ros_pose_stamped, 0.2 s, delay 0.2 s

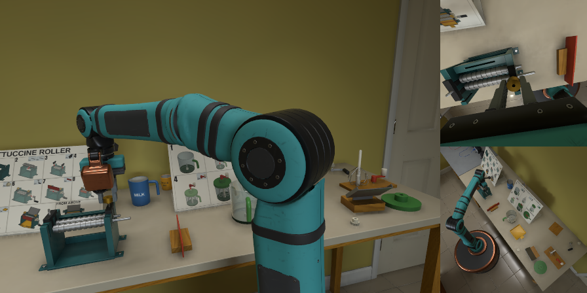R 610 194 163, 0 0 -100, -29 -96 0, 27. Base. Camera -181 274 472, 84 -49 -23, -51 -86 -3
pose: {position: {x: 0.6098, y: 0.1935, z: 0.1628}, orientation: {x: 0.989, y: -0.146, z: 0.000, w: 0.000}}
gripper: {position: 0.0266}
base: {forward: 0.0000, left: 0.0000, turn_left: 0.000}

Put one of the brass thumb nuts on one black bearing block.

pose: {position: {x: 0.6097, y: 0.1934, z: 0.1574}, orientation: {x: 0.990, y: -0.143, z: 0.000, w: 0.001}}
gripper: {position: 0.0003}
